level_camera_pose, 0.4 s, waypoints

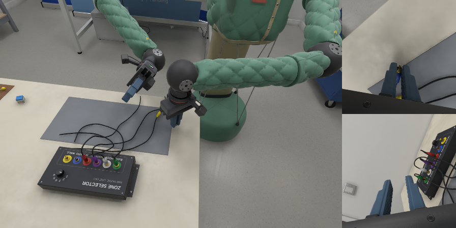R -109 402 418, -31 -1 -95, -55 82 18, 24. L 44 524 415, -2 100 0, -83 -1 -56, 10. Camera 556, 4 75 65, 100 -5 0
R473600354469499405445582518024 L511631354498600500417499444010

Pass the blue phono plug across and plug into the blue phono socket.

R483600350468500405446582518024 L506614341472595510440491420000
